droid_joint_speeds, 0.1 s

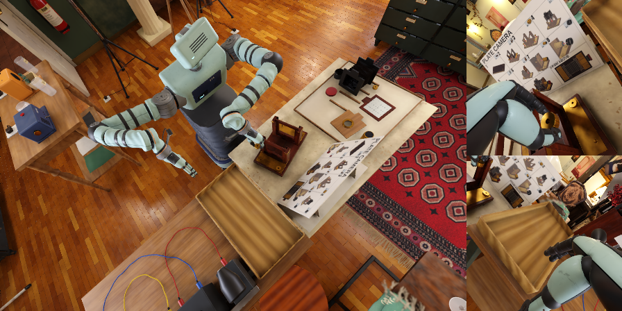R joints 111 120 -73 130 -103 75 -170, 459 -342 254, 0 0 -100, 99 17 0, 81, tips 13 -10 103, 18 89 104, 3 90 105. L joints 124 28 -82 86 114 -122 150, 575 -44 193, 0 1 -100, -90 -44 0, 11, tips 13 -23 104, 13 -55 105, 6 -38 53. Torso joints 108. Base. Camera 936 -271 1037, -43 12 -89, 63 75 -20

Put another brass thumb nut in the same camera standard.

[0.00, 0.01, 0.00, 0.01, 0.01, -0.01, 0.00, 0.00, 0.000, 0.000, 0.000, 0.000, 0.000, 0.000, 0.000, 0.000, 0.000, -0.41, -0.13, -0.18, 0.08, -0.54, 0.31, 0.09, 1.00, 0.000, 0.000, 0.000, 0.000, 0.000, 0.000, 0.000, 0.000, 0.000, 0.001, 0.000, 0.000, 0.00]
